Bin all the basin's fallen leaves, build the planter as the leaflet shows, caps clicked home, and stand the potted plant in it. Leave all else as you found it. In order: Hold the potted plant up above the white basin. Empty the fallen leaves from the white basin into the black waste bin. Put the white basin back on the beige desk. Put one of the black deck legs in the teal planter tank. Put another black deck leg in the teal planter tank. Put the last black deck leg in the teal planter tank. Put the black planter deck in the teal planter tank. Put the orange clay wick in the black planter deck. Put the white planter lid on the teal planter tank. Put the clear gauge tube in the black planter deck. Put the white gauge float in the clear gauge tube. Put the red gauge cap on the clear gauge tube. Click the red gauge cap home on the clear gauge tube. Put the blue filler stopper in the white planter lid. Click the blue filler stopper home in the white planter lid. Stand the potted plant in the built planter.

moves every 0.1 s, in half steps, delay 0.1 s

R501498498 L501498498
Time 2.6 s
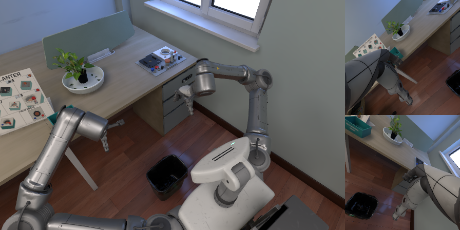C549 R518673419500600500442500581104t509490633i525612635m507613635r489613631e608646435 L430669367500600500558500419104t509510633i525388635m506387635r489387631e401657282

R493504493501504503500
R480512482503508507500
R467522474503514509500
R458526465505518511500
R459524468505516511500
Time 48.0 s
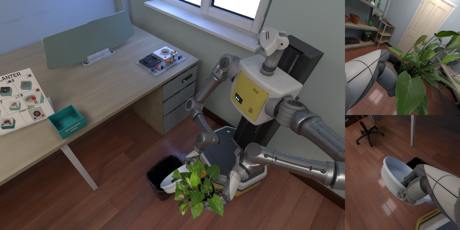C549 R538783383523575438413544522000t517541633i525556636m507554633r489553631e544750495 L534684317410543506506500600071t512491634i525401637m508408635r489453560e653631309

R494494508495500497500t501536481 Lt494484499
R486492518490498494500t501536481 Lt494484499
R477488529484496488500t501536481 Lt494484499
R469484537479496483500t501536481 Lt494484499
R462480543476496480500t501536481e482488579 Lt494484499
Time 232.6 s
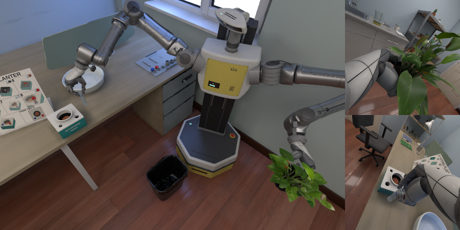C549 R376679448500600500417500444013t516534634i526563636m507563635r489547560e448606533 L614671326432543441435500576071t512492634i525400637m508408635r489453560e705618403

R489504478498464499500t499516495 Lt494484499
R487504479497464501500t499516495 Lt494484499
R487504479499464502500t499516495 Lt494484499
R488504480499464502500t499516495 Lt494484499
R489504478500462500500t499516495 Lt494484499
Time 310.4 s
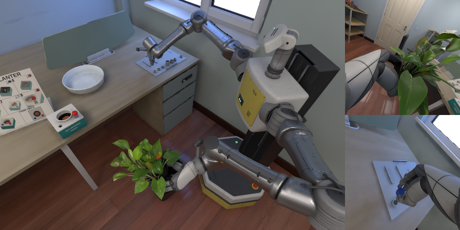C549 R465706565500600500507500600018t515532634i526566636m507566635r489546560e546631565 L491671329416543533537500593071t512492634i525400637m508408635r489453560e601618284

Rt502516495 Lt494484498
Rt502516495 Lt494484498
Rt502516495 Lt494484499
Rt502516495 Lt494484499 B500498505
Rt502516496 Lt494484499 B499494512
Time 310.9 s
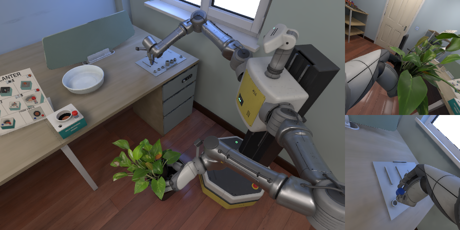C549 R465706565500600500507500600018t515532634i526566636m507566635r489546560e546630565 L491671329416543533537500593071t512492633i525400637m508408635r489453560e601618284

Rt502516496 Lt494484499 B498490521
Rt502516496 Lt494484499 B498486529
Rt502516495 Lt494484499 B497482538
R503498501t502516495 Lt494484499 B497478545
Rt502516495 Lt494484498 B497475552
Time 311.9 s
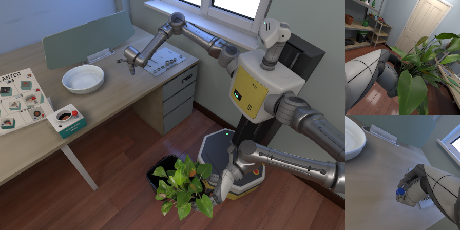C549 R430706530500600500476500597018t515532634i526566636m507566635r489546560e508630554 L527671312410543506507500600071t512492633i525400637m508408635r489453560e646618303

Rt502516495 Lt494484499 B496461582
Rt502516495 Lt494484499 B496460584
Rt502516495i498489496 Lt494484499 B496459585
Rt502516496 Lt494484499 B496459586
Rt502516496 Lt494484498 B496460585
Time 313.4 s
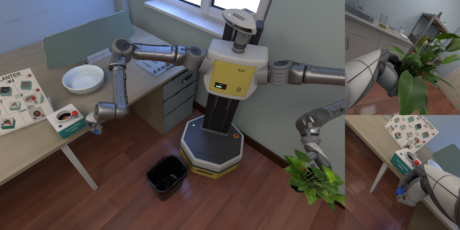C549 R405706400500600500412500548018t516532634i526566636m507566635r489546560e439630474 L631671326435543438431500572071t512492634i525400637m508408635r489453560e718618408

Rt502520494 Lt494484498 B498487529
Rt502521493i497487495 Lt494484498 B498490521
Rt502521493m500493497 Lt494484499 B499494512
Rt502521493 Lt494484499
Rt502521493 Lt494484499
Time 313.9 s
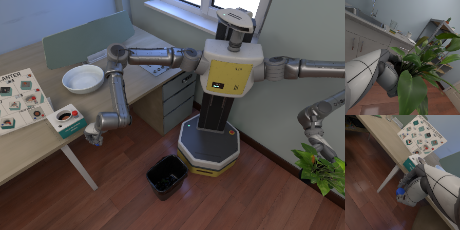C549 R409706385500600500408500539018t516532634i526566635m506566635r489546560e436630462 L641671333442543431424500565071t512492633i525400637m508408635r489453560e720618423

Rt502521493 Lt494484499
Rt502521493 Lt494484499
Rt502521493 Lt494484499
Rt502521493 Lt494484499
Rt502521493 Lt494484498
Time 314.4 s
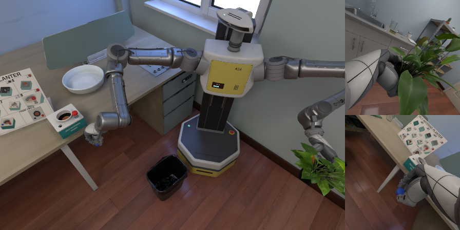C549 R409706385500600500408500539018t516532634i526566635m506566635r489546560e436630462 L641671333442543431424500565071t512492634i525400637m508408635r489453560e720618423

Rt502521493 Lt494484498
Rt502521493 Lt494484498
Rt502521493 Lt494484499
R500498503t502521493 Lt494484499
R488496509t502521493 Lt494484499
R473494515500498500500t502521493 Lt494484499
R452492526500496500500t502521493 Lt494484499
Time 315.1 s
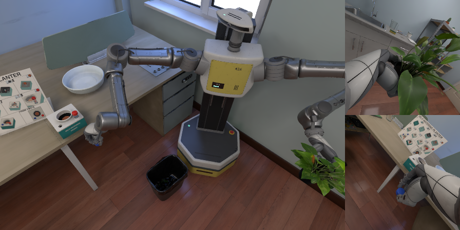C549 R408706386500600500408500539018t516532634i526566635m506566635r489546560e436630463 L641671333442543431424500565071t512492634i525400637m508408635r489453560e720618423

R434492535500496500500t502521493 Lt494484499
R420490544500494500500t502521493 Lt494484499
R410490546499494502500t502521493 Lt494484499
R409488548499494502500t501521493 Lt494484498
R410488546499494502500t501521493 Lt494484498
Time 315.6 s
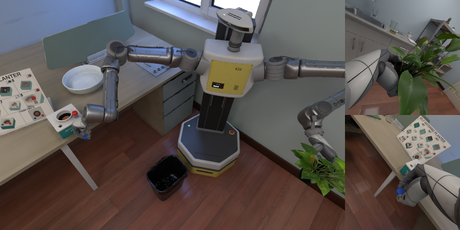C549 R390704394500600500406500535018t516532634i526566635m506566635r489546560e434630471 L641671333441543431424500565071t512492634i525400637m508408635r489453560e720618423

R411488545499494502500t501521493e498498519 Lt494484498
R413490546499494502500t501521493e499496512 Lt494484499
R416488546499494502500t501521493 Lt494484499
R417488544499494502500t501521493i498486495 Lt494484499
R423490539499494502500t501521493 Lt494484499
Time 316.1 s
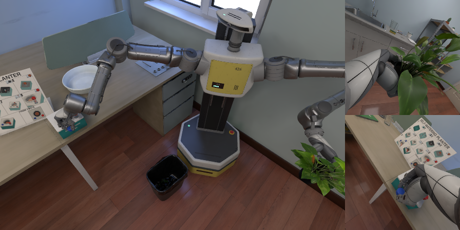C549 R367702406501600500404501529018t516532634i526566635m506566635r489546560e433630477 L641671333442543431424500565071t512492634i525400637m508408635r489453560e720618423

R433492534t501521493 Lt494484499
R450492524500496503500t501521493m500493498 Lt494484499
R468494518t501521493 Lt494484499
R485494509t501521493 Lt494484498
Rt501521493 Lt494484498
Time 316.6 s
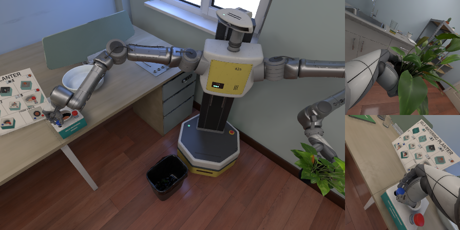C549 R351700414500600500403500526017t516533634i527566635m506566635r489546560e432633477 L641671333442543431424500565071t512492634i525400637m508408635r489453560e720618423

Rt501521493m500493497 Lt494484498
Rt501521493 Lt494484499
Rt501521493 Lt494484499
Rt501521493 Lt494484499
Rt501521493 Lt494484499
Rt501521493 Lt494484499
Rt501521493 Lt494484499
Rt501521493 Lt494484499
Rt501521493 Lt494484498
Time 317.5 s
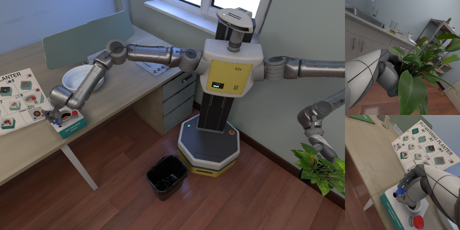C549 R350700414500600500403500526017t516532634i527566635m507566635r489546560e432633476 L641671333442543431424500565071t512492634i525400637m508408635r489453560e720618423

Rt501521493 Lt494484498
Rt501521493 Lt494484498
Rt501521493 Lt494484499
Rt501521493 Lt494484499
Rt501521493 Lt494484499
Rt501521493 Lt494484499
Rt502521493 Lt494484499
R504500501498500499500t502521493 Lt494484499
R503508500t502521493 Lt494484499
R503516500497500500500t502521493 Lt494484498
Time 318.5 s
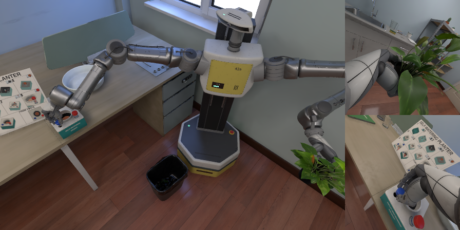C549 R350700414500600499403500526017t516532634i527566635m507566635r489546560e432633476 L641671333442543431424500565071t512492634i525400637m508408635r489453560e720618423

R503518500t502521493 Lt494484498
R503514502t502521493 Lt494484498
R503508502t502521493 Lt494484499
R503504502t502521493i496486495 Lt494484499
R502502501t502521493 Lt494484499
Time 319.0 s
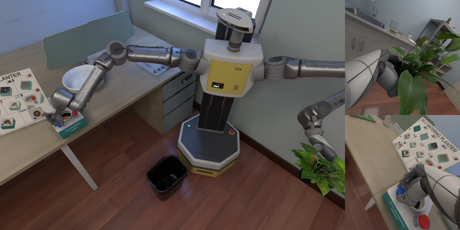C549 R350705414500600499403500526017t516533634i527566635m507566635r489546560e432634476 L641671333442543431424500565071t512492634i525400637m508408635r489453560e720618423

Rt502521493 Lt494484499
Rt502521493 Lt494484499
R503496502t502521493i498485495 Lt494484499
Rt501513496i499491497m500496498 Lt494484499
Rt500502500i500498500m500499500 Lt494484499
Rt500499500i499500500m500501500 Lt494484498
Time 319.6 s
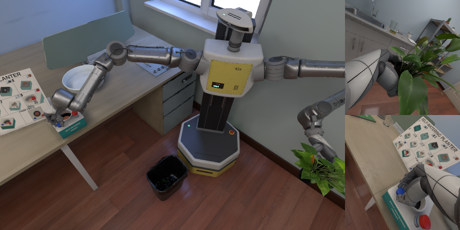C549 R350705414500600499403500526018t516532634i526567636m507566635r489546560e432634476 L641671333442543431424500565071t512492634i525400637m508408635r489453560e720618423

Ri499501500 Lt494484498
Rt500500499m500501500 Lt494484498
Rt500500499i500501500m500501500 Lt494484499
Rt499497500i500504500m500504500 Lt494484499
Rt499492500i500509499m500510500r500498504 Lt494484499
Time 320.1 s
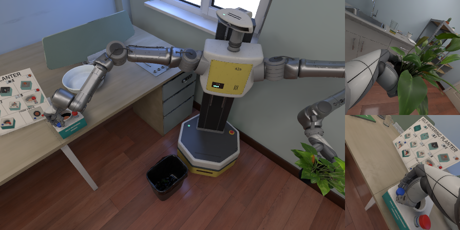C549 R350705414500600499403500526022t515530634i525569636m507568635r489546560e432634476 L641671333442543431424500565071t512492634i525400637m508408635r489453560e720618423

Rt499494500r500497507 Lt494484499
Rt500497500i500505500m500505500r500497507 Lt494484499
Ri500501500r500499506 Lt494484499
Rr500500505 Lt494484499
Lt494484498
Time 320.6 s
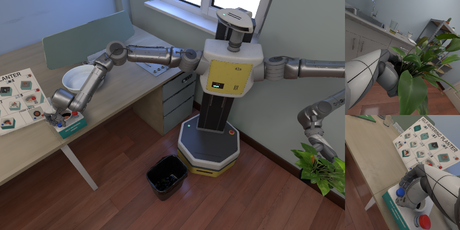C549 R350705414500600499403500526037t514524634i525577635m507577635r489543568e432634476 L641671333442543431424500565071t512492634i525400637m508408635r489453560e720618423

Lt494484498
R502498501 Lt494484498
Lt494484499
R502492501 Lt494484499
R503480502 Lt494484499
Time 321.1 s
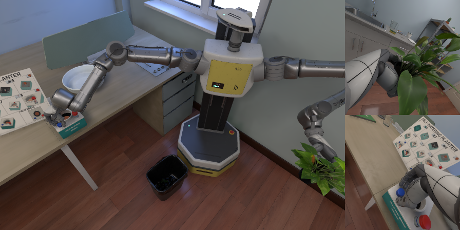C549 R350705414500600499403500526036t514524634i525577635m507577635r489543571e432634476 L641671333442543431424500565071t512492633i525400637m508408635r489453560e720618423

R503470502 Lt494484499
R503470502 Lt494484499
R502476501 Lt494484499
Lt494484499
Lt494484498
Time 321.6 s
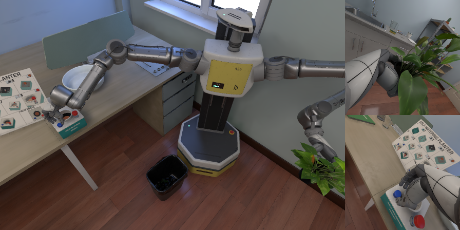C549 R350700414500600499403500526036t514524634i525577635m507577635r489543571e432633477 L641671333442543431424500565071t512492634i525400637m508408635r489453560e720618423

Lt494484498
Lt494484498
Lt494484499
Lt494484499
Lt494484499
Lt494484499
Rt500502500i500498500m500497500 Lt494484499
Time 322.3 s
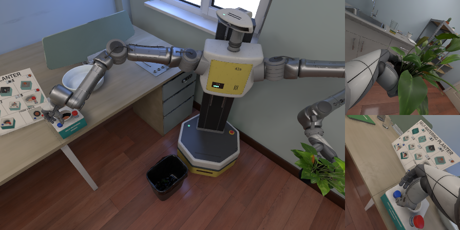C549 R350700414500600499403500526036t514524634i525577635m507577635r489543571e432633477 L641671333442543431424500565071t512492634i525400637m508408635r489453560e720618423

Rt501504500i500496500m500495500 Lt494484499
R503498502t501504500m500495500 Lt494484499
R503500502t501504500i500496500m500495500 Lt494484499
Rt501503500i500496500m500495500 Lt494484498
R502500501t500503500i500496500m500495500 Lt494484498
R502500501t501503500i500496500m500495500 Lt494484498
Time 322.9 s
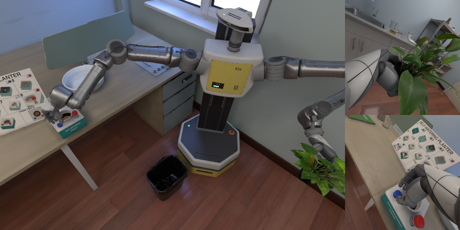C549 R350700414500600499403500526025t515530634i525571635m507570636r489543571e432633477 L641671333442543431424500565071t512492634i525400637m508408635r489453560e720618423

R503500502t501503500i500496500m500495500 Lt494484499
Rt501503500i500496500m500495500 Lt494484499
R503498502t501503500i500496500m500494500 Lt494484499
R503500502t501503500i500495500m500494500 Lt494484499
Rt501504500i500495500m500494499 Lt494484499
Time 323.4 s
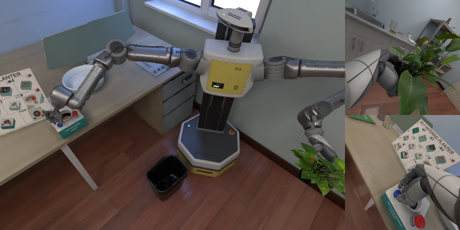C549 R350701414500600499403500526014t516534634i525565635m507562636r489543571e432633477 L641671333442543431424500565071t512492634i525400637m508408635r489453560e720618423

R500504503i500495500m500495499 Lt494484499
R500512503t501504500i500495500 Lt494484499
R502522501t501503500i500495500m500498500 Lt494484498
R504526501t501504500i500498500 Lt494484498
R504536501t501504500i500501499 Lt494484498
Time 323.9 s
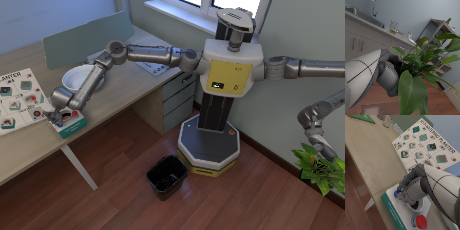C549 R350703414500600498403500526002t517539634i525558636m507554634r489543571e432634477 L641671333442543431424500565071t512492634i525400637m508408635r489453560e720618423

R503544500t501504500 Lt494484499
R502550501t500503499i499495499m500501501 Lt494484499
Rt500507497i499491498m500498500r500500498 Lt494484499
Rt500508497r500500497 Lt494484499
Rt501509497i498491497m500497500r500500497 Lt494484499
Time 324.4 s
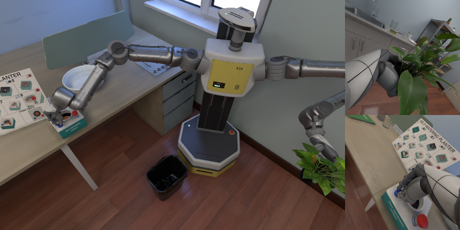C549 R351703414499600498403499526001t517541634i526560636m507555633r489543571e432635476 L642672333441543431424500565071t512492634i525400637m508408635r489453560e719618422

Rt501511497r500500497 Lt494484499
R500542500t501511497i497490496m500498500r500500497 Lt494484499
R499530502t501512496i497489496r500500497e501498493 Lt494484498
R499512502t501513496m500498500r500501497 Lt494484498
R499490502t501514496i497488496r500501497 Lt494484498
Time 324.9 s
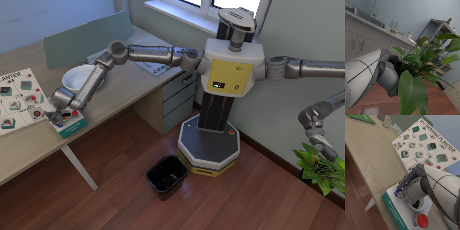C549 R351703414499600498403500526000t517541633i527561636m507552632r489543566e432634476 L642672333441543431424500565071t512492634i525400637m508408635r489453560e719618422

R499474502501500498500t501514495r500501497 Lt494484499
R502466504t500508498i498492497m500501500r500501498 Lt494484499
R505470504t500504499i499496499m499499500r500501499 Lt494484499
Rt500506498r500501500 Lt494484499
R502494501t500507497i499495498m500497499 Lt494484499
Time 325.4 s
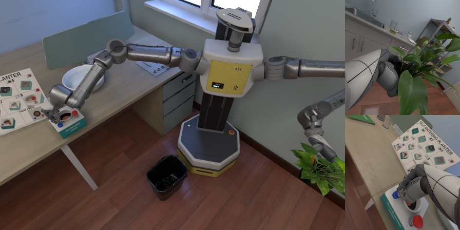C549 R350698414500600499403501526000t518545633i525555635m507553633r489545562e432632477 L641671333442543431424500565071t512492634i525400637m508408635r489453560e720618423

Rt500509497i498494498m500497499 Lt494484499
Rt500510496i498493497m500496498 Lt494484499
Rt501511496 Lt494484498
Rt500505498i499496498m500499499r500501498 Lt494484498
R504490501t500499500i500499500m500502501 Lt494484498
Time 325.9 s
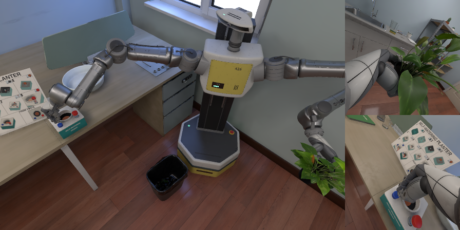C549 R350698414500600499403501526000t518545633i525554635m507552633r489546562e432632477 L641671333442543431424500565071t512492634i525400637m508408635r489453560e720618423

R506474499500498500500i500499500r500500501 Lt494484499
R521464493500492500500t500499500m500501501r500499503 Lt494484499
R552468480497480500500 Lt494484499
R580476466496470502500t500501500i499498499r500499502 Lt494484499
R596484461496464502500r500499502 Lt494484499
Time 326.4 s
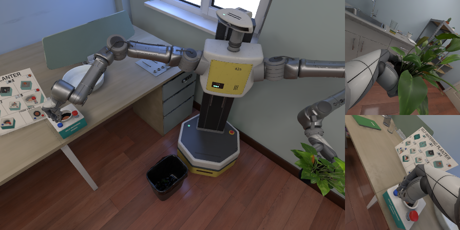C549 R357692411500600498401500516000t517543633i526555635m507554634r489545563e432629482 L641671333442543431424500565071t512492634i525400637m508408635r489453560e720618423

R602488458497462500500 Lt494484499
R601490455496460499500 Lt494484499
R603490454496460499500 Lt494484499
R603490456496460499500 Lt494484498
R603490456496460499500 Lt494484498
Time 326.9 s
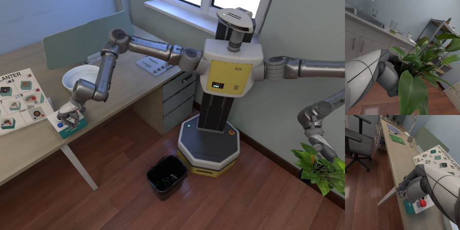C549 R383689399499600495402499481000t517543633i525554635m507554634r489545565e433626492 L641671333442543431424500565071t512492634i525400637m508408635r489453560e720618423

R601490455496460499500 Lt494484498
R601490455497460498500 Lt494484499
R603490454496460499500 Lt494484499
R603490456497460500500 Lt494484499
R603490456497460500500e501494483 Lt494484499
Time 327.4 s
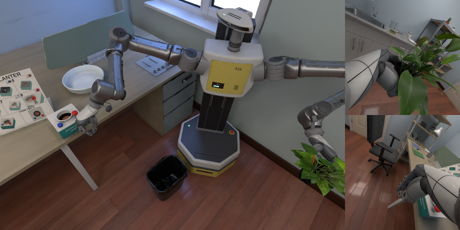C549 R410687387501600492414497448000t517543633i525554635m507554634r489545565e433625494 L641671333442543431424500565071t512492634i525400637m508408635r489453560e719618423

R601490455496460499500e501494476 Lt494484499
R603490454496460499500e501494473 Lt494484499
R601490455496460499500e500500467 Lt494484499
R600490457496460499500 Lt494484498
R600490457496460499500 Lt494484498
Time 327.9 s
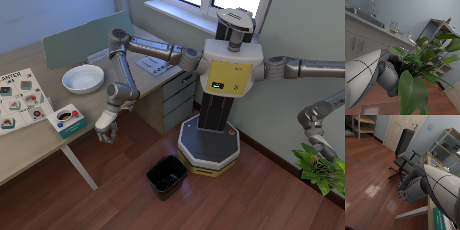C549 R436685374503599490439494421000t517543633i525554635m507554634r489545565e434624489 L641671333442543431424500565071t512492634i525400637m508408635r489453560e720618423

R600490457497462500500 Lt494484498
R597490457497462500500 Lt494484499
R597490457496462499500 Lt494484499
R597490457496462499500e508498445 Lt494484499
R596490459494462501500e511496440 Lt494484499
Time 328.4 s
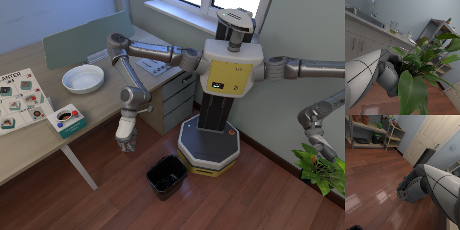C549 R462683362507599489469491405000t517543633i525554635m507554634r489545565e434624477 L641671333442543431424500565071t512492634i525400637m508408635r489453560e720618423

R595490457494462501500 Lt494484499
R593490459497464500500 Lt494484499
R593490459497464500500 Lt494484499
R593490459496462499500 Lt494484498
R593488459496464499500e526496431 Lt494484498
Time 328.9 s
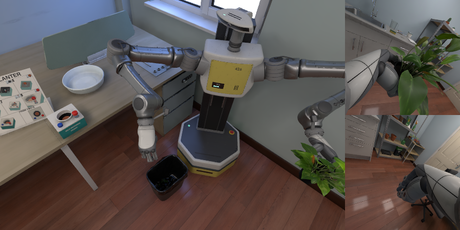C549 R487681351509599489503489401000t517543633i525554635m507554634r489545565e438624461 L641671333442543431424500565071t512492634i525400637m508408635r489453560e720618423

R593488459494464501500e532494426 Lt494484498
R593490459494464501500e536492429 Lt494484499
R593490459496464499500e540496427 Lt494484499
R589490461497464500500 Lt494484499
R582490463497468500500 Lt494484499
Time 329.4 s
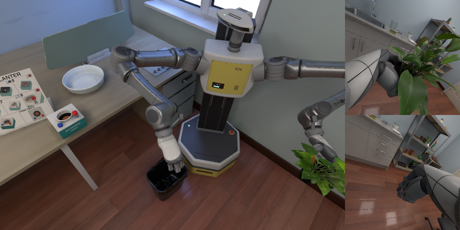C549 R512678339513599489536486408000t517543633i525554635m507554634r489545565e446622443 L641671333442543431424500565071t512492634i525400637m508408635r489453560e720618423

R569490470496474499500 Lt494484499
R548494481497480500500 Lt494484499
R527496491497488500500 Lt494484499
R510496497 Lt494484499
R502498501 Lt494484498
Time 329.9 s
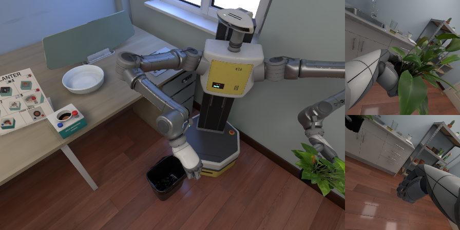C549 R526677333514599490553484416000t517543633i525554635m507554634r489545565e454622431 L641671333442543431424500565071t512492634i525400637m508408635r489453560e720618423

Lt494484498
Lt494484498
Lt494484499
Lt494484499
R495498503 Lt494484499
Lt494484499
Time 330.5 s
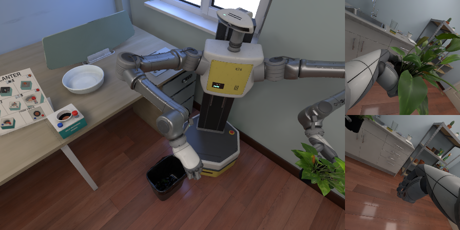C549 R526677333514598490552484416000t517543633i525554635m507554634r489545565e454622431 L641671333441543431424500565071t512492634i525400637m508408635r489453560e720618423

Lt494484499
Lt494484499
Lt494484499
Lt494484498
Lt494484498 B500500498
Lt494484498 B500499492
Lt494484499 B500499483
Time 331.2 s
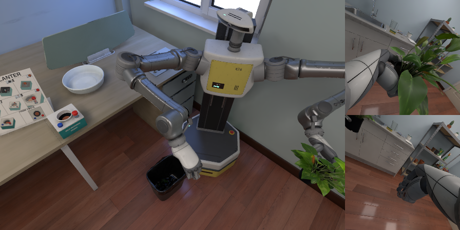C549 R525677333514598490552484416000t517543633i525554635m507554634r489545565e454623431 L641671332441543432424500565071t512492634i525400637m508408635r489453560e720618423

Lt494484499 B501498475
Lt494484499 B501498468
R498500503 Lt494484499 B501497461
Lt494484499 B501496453
Lt494484499 B501496446
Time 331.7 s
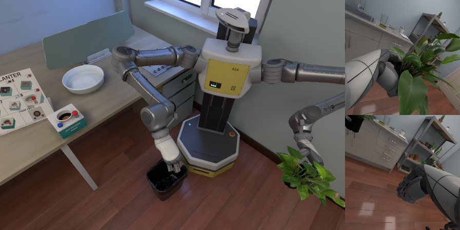C549 R506677341513599488542484411000t517543633i525554635m507554634r489545565e447623445 L620672327434543439432500573071t512492634i525400637m508408635r489453560e710618410

Lt494484499 B501495440
Lt494484498 B501495434
Lt494484498 B501494430
Lt494484498 B501494426
Lt494484499 B501494422
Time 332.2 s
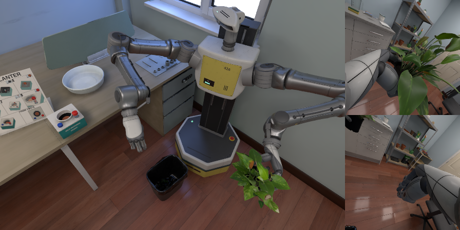C549 R468677365510598486520484403000t517543633i525554635m507554634r489545565e435623478 L576672325421543456451500587071t512492634i525400637m508408635r489453560e684618385

Lt494484499 B501494418
Lt494484499 B501494415
Lt494484499 B501494415
Lt494484499 B502493414
Lt494484499 B502493414
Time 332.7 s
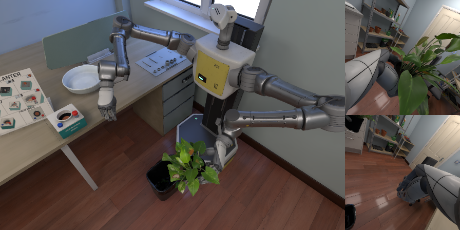C549 R429677407505598483490484402000t517543633i525554635m507554634r489545565e432623524 L521671336412543482479500598071t512492634i525400637m508408635r489453560e643618362

Lt494484499 B501493414
Lt494484498 B501494416
Lt494484498 B501494419
Lt494484498 B501494422
Lt494484499 B501494425
